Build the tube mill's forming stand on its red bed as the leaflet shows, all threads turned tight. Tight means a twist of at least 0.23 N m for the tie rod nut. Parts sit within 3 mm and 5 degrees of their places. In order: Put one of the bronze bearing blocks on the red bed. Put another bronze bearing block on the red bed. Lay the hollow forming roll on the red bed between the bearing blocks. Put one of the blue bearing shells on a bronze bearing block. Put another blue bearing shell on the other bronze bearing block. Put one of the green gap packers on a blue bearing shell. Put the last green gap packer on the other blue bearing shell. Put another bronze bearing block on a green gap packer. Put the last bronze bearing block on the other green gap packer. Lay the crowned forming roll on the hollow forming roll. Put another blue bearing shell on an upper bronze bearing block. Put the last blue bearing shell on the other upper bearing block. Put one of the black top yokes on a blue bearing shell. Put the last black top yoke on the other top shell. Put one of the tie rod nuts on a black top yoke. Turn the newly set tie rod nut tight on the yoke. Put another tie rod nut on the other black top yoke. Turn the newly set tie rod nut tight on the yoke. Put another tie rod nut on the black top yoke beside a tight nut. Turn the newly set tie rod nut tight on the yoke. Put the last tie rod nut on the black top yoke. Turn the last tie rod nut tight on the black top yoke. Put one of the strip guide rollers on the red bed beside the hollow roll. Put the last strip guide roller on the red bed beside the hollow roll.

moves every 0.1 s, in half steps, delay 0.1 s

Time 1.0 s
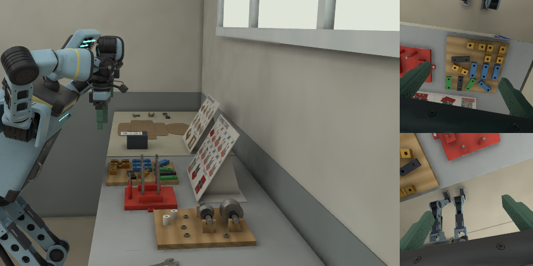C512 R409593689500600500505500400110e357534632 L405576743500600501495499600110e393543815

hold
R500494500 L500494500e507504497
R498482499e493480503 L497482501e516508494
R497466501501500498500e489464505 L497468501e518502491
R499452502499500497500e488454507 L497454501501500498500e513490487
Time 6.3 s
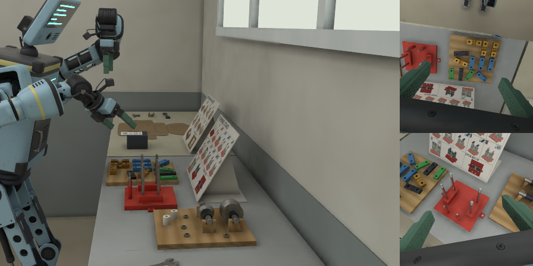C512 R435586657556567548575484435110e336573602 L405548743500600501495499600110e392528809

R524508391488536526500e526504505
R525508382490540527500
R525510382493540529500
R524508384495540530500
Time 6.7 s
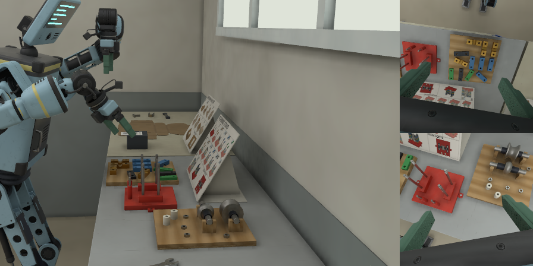C512 R440587632553580527557490419110e341574603 L405548743500600501495499600110e392528809

R522508390497538529500
R519506407500534526500e553496521
R515504431499526519500
R507500461499516509500
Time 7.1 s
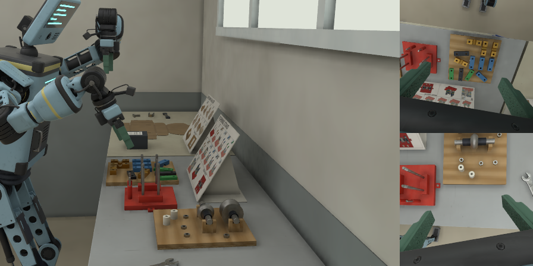C512 R445589610541590515535499406110e354577608 L405548743500600501495499600110e391528809

L500500500
hold
R501500498
R501502498499500502500
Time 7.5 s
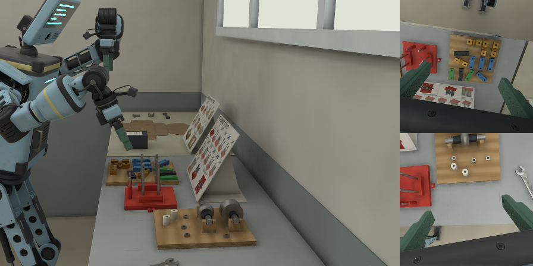C512 R446589607539591513531500405110e357576609 L405548743500600501495499600110e391528809

hold
hold
hold
B501498501
B502495502
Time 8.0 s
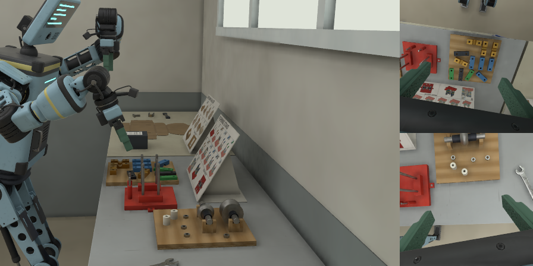C512 R446589607539591512531500405110e358576609 L405548743500600501495499600110e391528809

B503492503
B504488504
B505485505
B507481507
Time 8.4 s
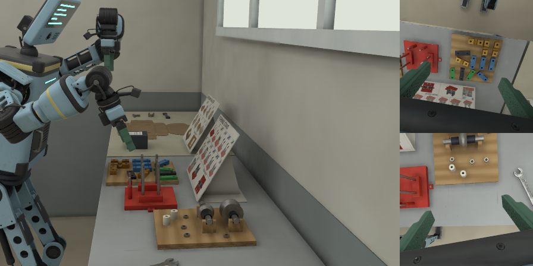C512 R449589605539591512532500405110e360576606 L407548740500600501494499600110e392528807

B508479508
B509476509
B509473510
B510471511
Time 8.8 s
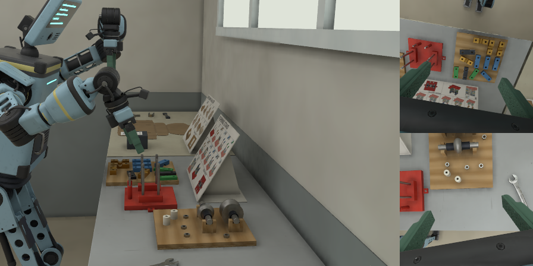C512 R456589599538591513534500406110e368576598 L411548733500600501492499600110e395528799

B511469511
B512467512
R502500501 B513465513
B514464513
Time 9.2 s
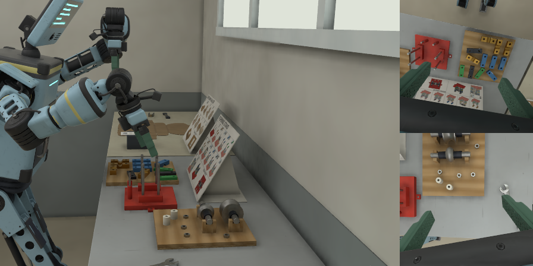C512 R466589591538591515537500407110e378576587 L417548723500600501488499599110e398528789

B514464513
B514462514
B514462514
B514462514
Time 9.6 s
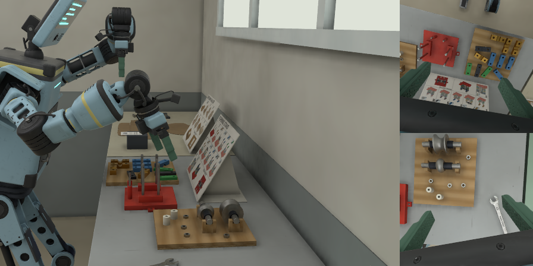C512 R480589581537591516541500409110e392576574 L425548712500600501484499599110e404528776

B514462514
B514462514
B513463514
B513465513
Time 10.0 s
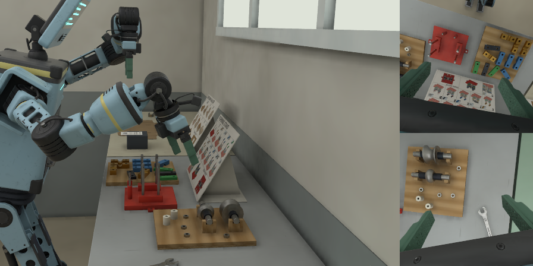C512 R494589572536591518545500411110e407576561 L433548700500600501480499598110e410528764

B512467512
B512468511
B511471511
B510473510
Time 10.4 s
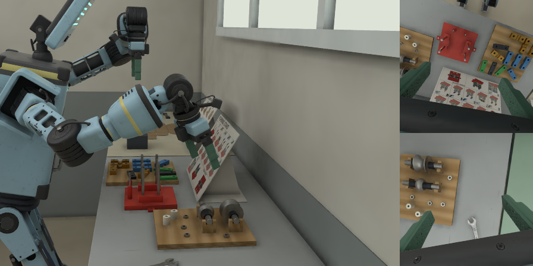C512 R507589564536591519548500412110e420576550 L442548690499600501476499597110e415528752

B509475509
B508478508
B507481507
B506484506
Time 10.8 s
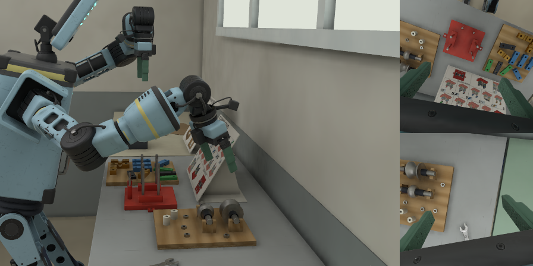C512 R517589559535591520551500414110e431576542 L448548682499600501473499596110e420528744

B504487505
B503490504
B502494502
hold
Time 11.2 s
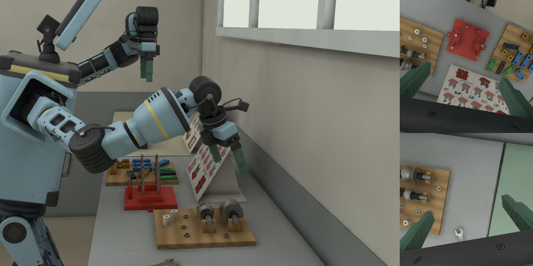C512 R523589556535591521552500415110e436576538 L451548678499600501472499596110e422528740

hold
hold
hold
hold
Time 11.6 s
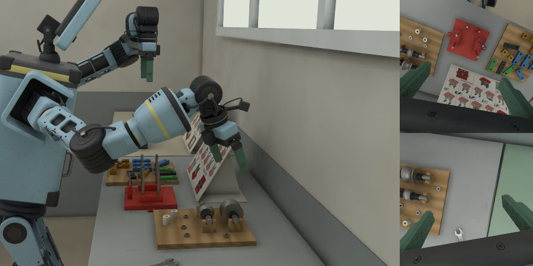C512 R523589556535591521552500415110e437576538 L451548678499600501472499596110e422528740

L497532522499490504460e490500537
L493564550496480509460e476494573
L492582569495472511460e462490590
L489588574492468512460e462504590
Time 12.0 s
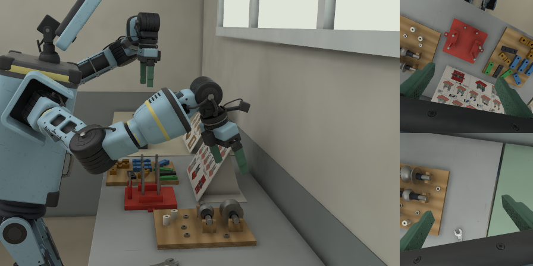C512 R523589556535591521552500415110e437576538 L451555683496600500465499593090e420528748

L489596574491468513464e471534591
L492596574491468513500e475554584
L492598574491468513500e473562580
L491594575489468512500e462558578
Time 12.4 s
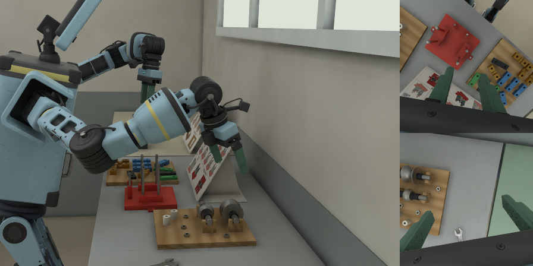C512 R523589556534591521552500415110e437576538 L448576700487599492443500582040e413534767

L491598575489468512500e463574574
L492596574491468511500
L492596574489468509500
L493594572489470509500
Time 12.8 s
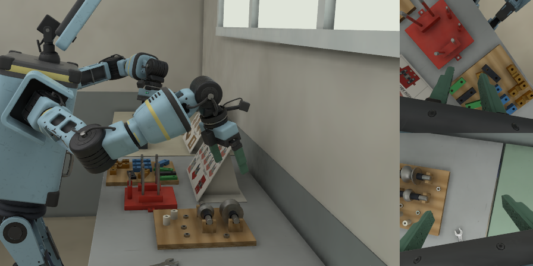C512 R523589556535591521552500415110e437576538 L446598716482596480424500565040e404549784

L492596574487468508500
L493596572488468507500
L494596575487468506500e440546537
L494596575487468506500
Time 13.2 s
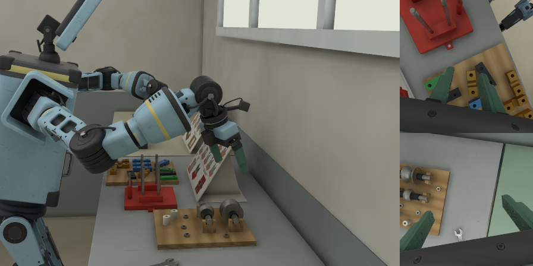C512 R523589556535591521552500415110e437576538 L444619732482592466411500545040e392562795

L493594572488470504500
L494594568488472504500
L497580548492480502500
L499564523496488499500
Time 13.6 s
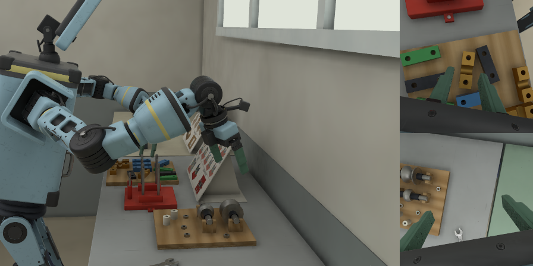C512 R523589556535591521552500415110e437576538 L443640747488588453403499523040e380572800

L500534507
hold
L502500501
hold
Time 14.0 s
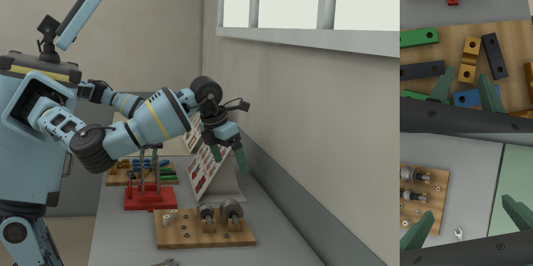C512 R523589556535591521552500415110e437576538 L443648750491586451402500518040e379576800

L499502497
L497514491
L491528484
L493536488e507508497
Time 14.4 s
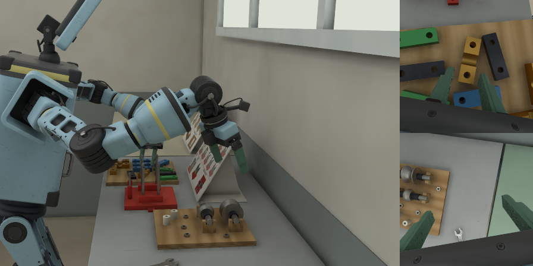C512 R523589556535591521552500415110e437576538 L443650750491587451402500518040e379577800

L498536496
L500522500
hold
hold
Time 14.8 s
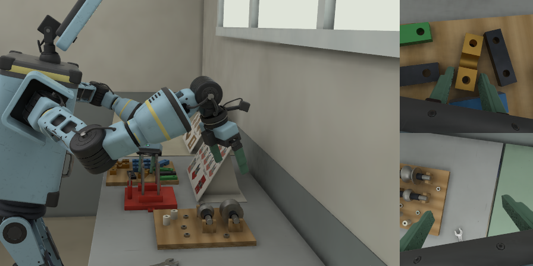C512 R523589556535591521552500415110e437576538 L442656748491587451402500518040e380579799

L500500500500500500476
hold
hold
hold
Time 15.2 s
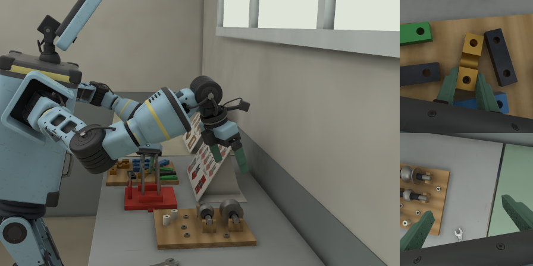C512 R523589556535591521552500415110e437576538 L442656748491587451402500518028e380579799

hold
hold
L502476494500504500500
L505452482500510500500
L513436456500528500500
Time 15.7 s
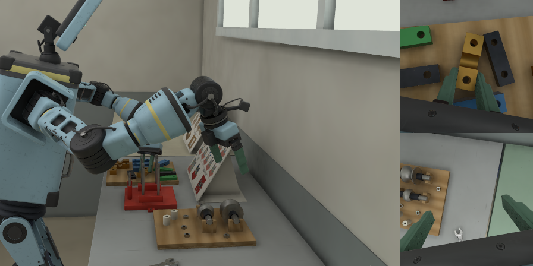C512 R523589556535591521552500415110e437576538 L442653747490587451402500520028e380578799

L517432427500546500500
L521430413500554500500
L524430410499558502500e590474444
L524430413499558502500e591472435
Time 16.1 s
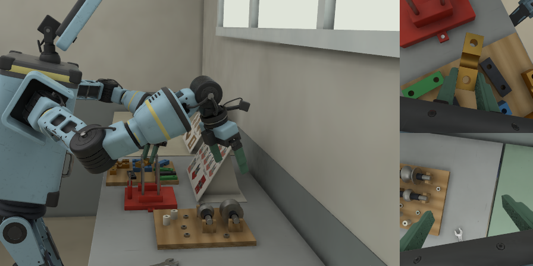C512 R523589556535591521552500415110e437576538 L446639732474587458415500553028e393574794

L523428415498558499500e586472428
L521432413499556502500e582472420
L523430415499556502500e579468411
L524434417500556500500e571470403
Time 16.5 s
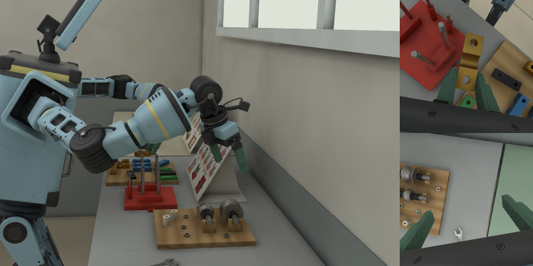C512 R523589556535591521552500415110e437576538 L451623713458587474446500584028e412568778

L523440422500554500500e558470402
L519462436500544500500
L513492456500530500500
L507516478499516502500
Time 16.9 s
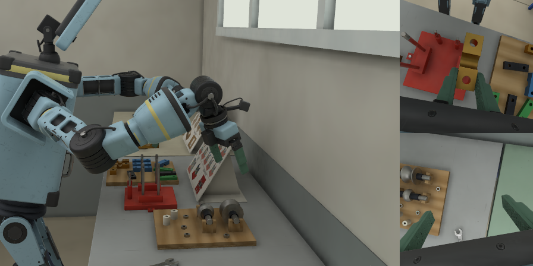C512 R523589556535591521552500415110e437576538 L456613698451587491481499598028e425562757

L503528492500506500500
L501522498500502500500
hold
hold
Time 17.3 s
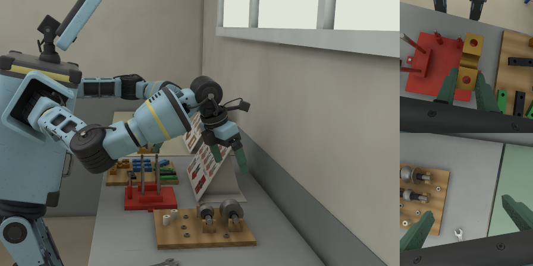C512 R523589556535591521552500415110e437576538 L456618696451587493486500599028e427564752

hold
L502502508
L506508513
L505512511
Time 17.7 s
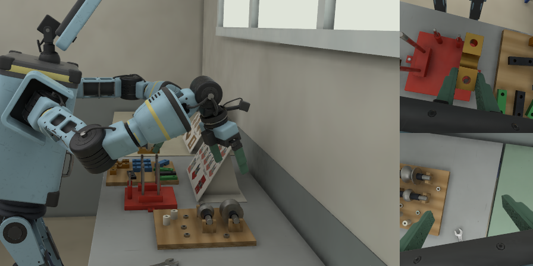C512 R523589556535591521552500415110e437576538 L457618697451587493486500599028e427564752

L502514504
L500514500
L500512500
L500506500
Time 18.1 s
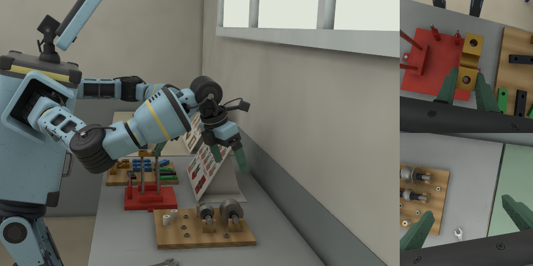C512 R523589556535591521552500415110e437576538 L457622698451587493486500599028e427566752

hold
hold
L500526500
L499556502
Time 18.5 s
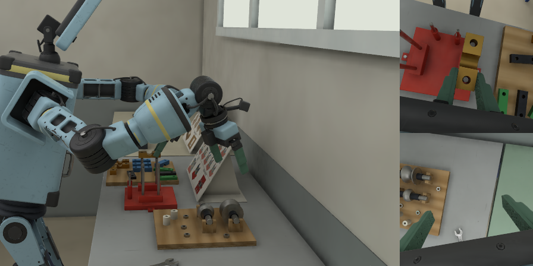C512 R523589556535591521552500415110e437576538 L457623698451587493486500599028e427567752

L499574502
L500576500
L500574500
L499568502
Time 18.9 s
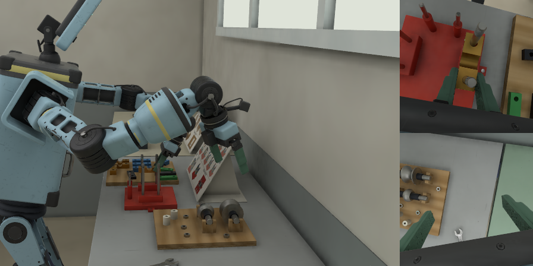C512 R523589556535591521552500415110e437576538 L457640698450587493486500599028e427575751

L500550500
L500532500
L500514500
hold
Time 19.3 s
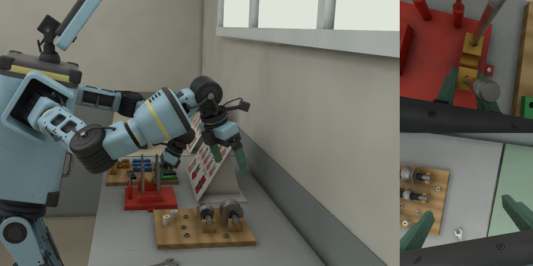C512 R523589556535591521552500415110e437576538 L457650698451587493486500599028e427581748

hold
hold
L499502502500500500510
L499502502500500500508
hold
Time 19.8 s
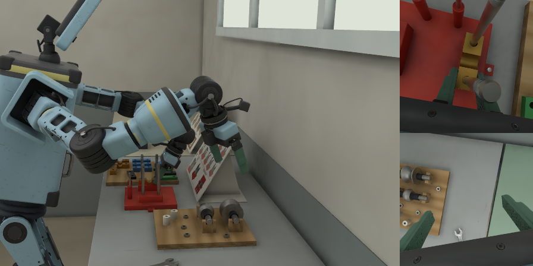C512 R523589556535591521552500415110e437576538 L457650698451587493486500599035e427582748

hold
R502508516499502502460 L507486500
R506526545496508507460 L521462502e508474491
R510544572492514512460 L536436512500504500500e512458486
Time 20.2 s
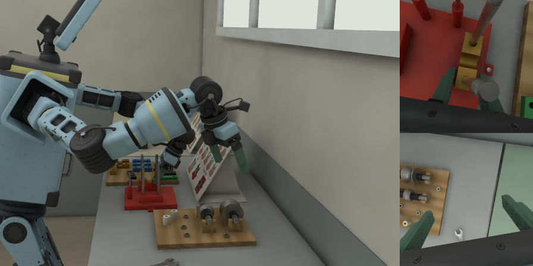C512 R523590557534592520552500414107e437576538 L458649698451587493486500599036e427581748

R514554588493516514473 L544414527500510500500
R514560598492518516500 L529420550500524500504
R514562603492518516500 L495452583500544500500
R512560604493518517500 L461486602500558500500
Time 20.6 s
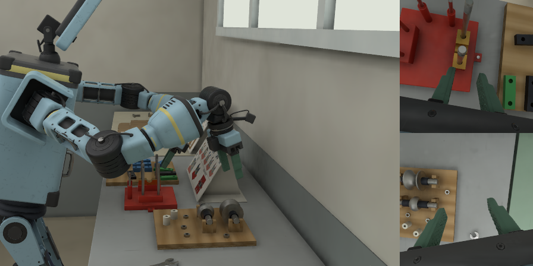C512 R526601576526596512541500409066e445582547 L465633704450587498495500600036e429571747

R512558601493518517500 L438508598502564501500
R512560601493518517500 L421518582502566501500
R512560601494518516500 L410522570502566501500
R510558600496518517500 L404522561500564500500e453486574
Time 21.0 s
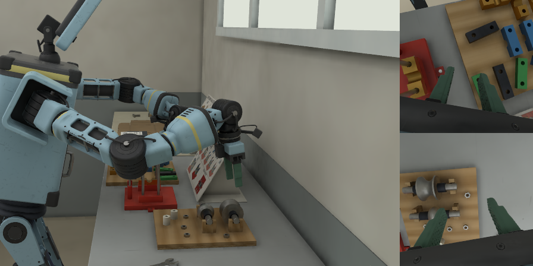C512 R528615599514599504528500404066e456588565 L453633725455587521541500591040e422568764

R511558599496518517500 L400522556500564500500
R508558582497514515500 L398522552502566501500e452476557
R504556548497508508500 L397522550502564501500e455470549
R502542518499504502500 L405520542500558500500e457478543
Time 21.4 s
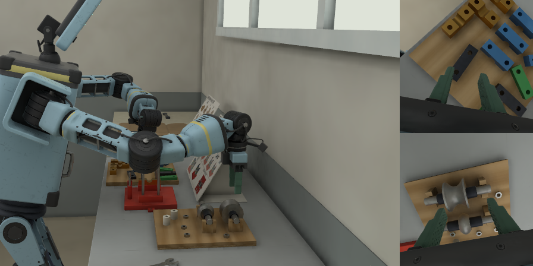C512 R531628620501600500515500401066e463590586 L431638738470587540580500560040e411565779

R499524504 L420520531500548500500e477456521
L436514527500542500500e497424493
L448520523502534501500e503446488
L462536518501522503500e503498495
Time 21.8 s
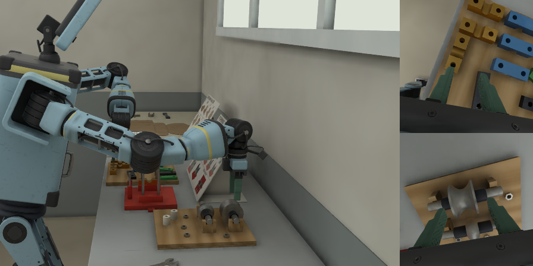C512 R531633622500600500513500401066e463591589 L413642746489587548597499524040e406554783

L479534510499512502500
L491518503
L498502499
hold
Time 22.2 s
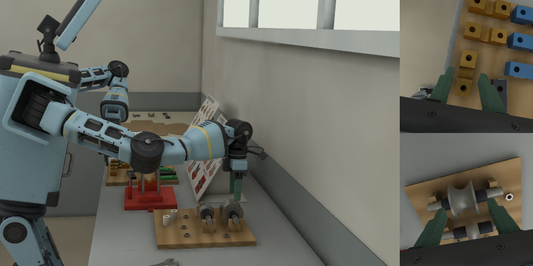C512 R531634622500600500513500401066e463591589 L407648748493587549599500513040e406554783

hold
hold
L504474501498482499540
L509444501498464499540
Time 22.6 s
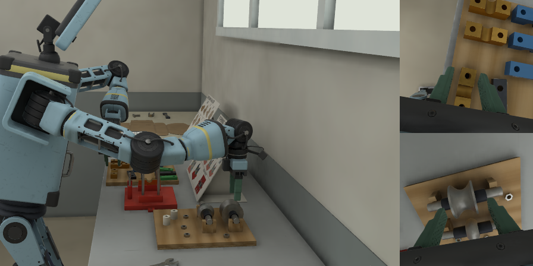C512 R531634622500600500513500401066e463591589 L407648748493587549599500513040e406554783

L513420499496450499540
L514404497494440498540e445468536
L514398497493436496540
L514398500495434497527
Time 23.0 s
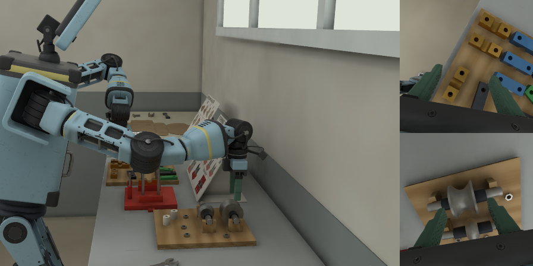C512 R531633622500600500513500401066e463591589 L409631748478588541588500547083e397547789

L516400498495434497500
L518402495495438497500
R500500500 L515414496498446496500e468464505
L511436498499458497500e477470502
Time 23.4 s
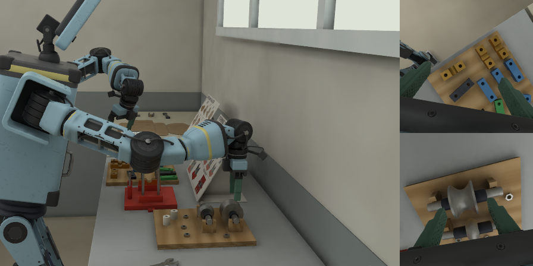C512 R531634622500600500513500401066e462591589 L413609747465591523555500583110e387539793

L507464500498476499500
L503488499
hold
hold
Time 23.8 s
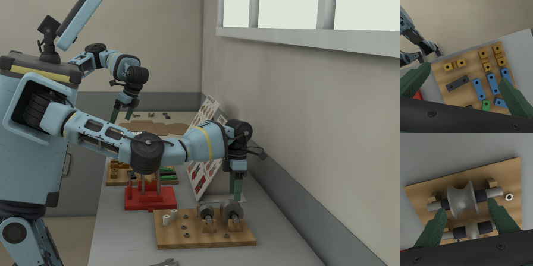C512 R531634622500600500513500401066e463592588 L414600747462591515538500593110e383535793

hold
hold
L496522495502514501460
L492546490502532504460
L491566484502546504460
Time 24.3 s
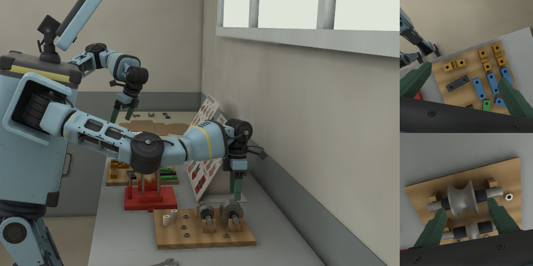C512 R531634622500600500513500401066e463591588 L414602746463591517542500591100e385536793

L491578482503554502460e552524477
L489584481505558503469e559524469
L490582479505558503500e561530466
L490582479505558503500e560538463
